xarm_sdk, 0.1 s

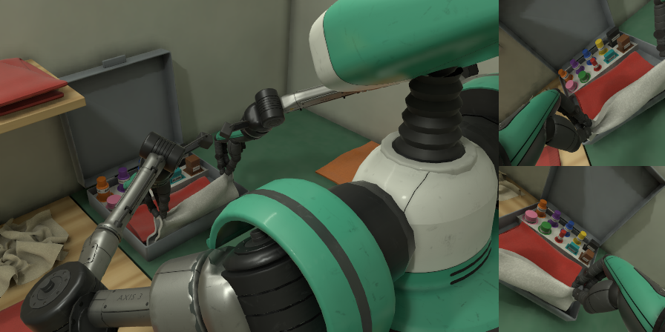R 578 -126 119, 0 5 -100, 100 6 0, 0, tips 20 43 123, 26 56 127, 5 47 123, -10 43 56, -22 42 51. L 554 78 115, -8 -5 -100, -100 1 8, 0, tips 17 -37 123, 24 -49 125, 5 -45 123, -10 -43 56, -22 -42 51. Base. Camera -194 457 789, 63 -53 -56, -64 -77 0
right.set_servo_cartesian([578.3, -126.3, 118.6, 179.9, -3.0, 93.6])
right.set_gripper_position(0)
right.move_thumb(19.7, 43.5, 122.7)
right.move_index(25.8, 55.7, 127.0)
right.move_middle(4.8, 46.8, 122.5)
right.move_ring(-10.0, 42.7, 56.1)
right.move_little(-21.7, 41.5, 51.2)
left.set_servo_cartesian([553.9, 78.2, 114.8, 175.3, -2.6, -90.3])
left.set_gripper_position(0)
left.move_thumb(16.6, -36.6, 123.4)
left.move_index(24.0, -49.0, 125.3)
left.move_middle(5.4, -45.1, 122.8)
left.move_ring(-9.9, -42.6, 55.8)
left.move_little(-22.0, -41.9, 50.6)
base.move(0.0, 0.0, 0.0)

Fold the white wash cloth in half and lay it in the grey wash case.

right.set_servo_cartesian([585.5, -124.8, 106.1, 179.6, -3.2, 93.6])
right.move_thumb(19.9, 70.9, 108.3)
right.move_index(18.5, 32.9, 116.8)
right.move_middle(5.0, 37.1, 116.4)
right.move_ring(-10.1, 42.9, 55.9)
right.move_little(-21.0, 40.7, 51.8)
left.set_servo_cartesian([563.9, 79.5, 102.6, 176.1, -2.9, -90.3])
left.move_thumb(19.8, -67.9, 108.2)
left.move_index(17.7, -30.4, 116.5)
left.move_middle(4.7, -34.7, 116.0)
left.move_ring(-10.0, -42.8, 55.7)
left.move_little(-21.6, -41.9, 50.5)
